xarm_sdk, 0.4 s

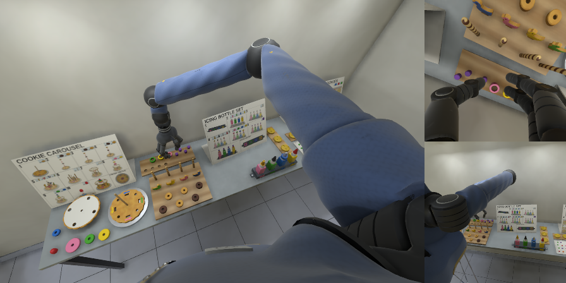R 737 59 123, -1 0 -100, -46 89 0, 40, tips 0 -32 177, 15 31 178, -15 30 178. Base. Head -15 50. Camera 140 -17 884, 61 -17 -77, -26 -97 0
arm.set_servo_cartesian([736.7, 58.8, 122.6, 180.0, -0.4, -152.5])
arm.set_gripper_position(224)
arm.move_thumb(0.0, -32.1, 176.8)
arm.move_index(15.2, 30.9, 178.2)
arm.move_middle(-15.2, 30.2, 177.9)
base.move(0.0, 0.0, 0.0)
head.move(-14.9, 50.1)

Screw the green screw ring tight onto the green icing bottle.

arm.set_servo_cartesian([768.4, 162.2, 90.3, 180.0, 0.2, -137.5])
arm.set_gripper_position(226)
arm.move_thumb(0.0, -31.5, 176.7)
arm.move_index(15.2, 31.1, 178.2)
arm.move_middle(-15.2, 29.8, 177.7)
head.move(-14.7, 50.1)
